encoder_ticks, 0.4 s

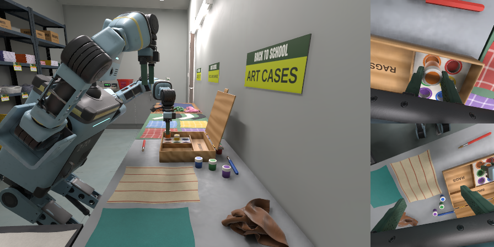R joints 169 18 -84 77 -50 115 -108, 425 -77 378, 0 0 -100, 0 100 0, 110. L joints -16 137 59 115 114 -77 67, 467 209 89, 0 1 -100, -9 100 1, 34. Torso joints 273. Base. Camera 601 -861 398, -3 97 -23, 100 3 2
3974,2251,1097,2930,1481,3360,815,110,1861,3607,2716,3357,3342,1174,2810,34,273,0,0,2048

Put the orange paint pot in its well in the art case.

3974,2251,1097,2930,1481,3360,815,110,1842,3609,2698,3367,3315,1202,2820,31,273,0,0,2048
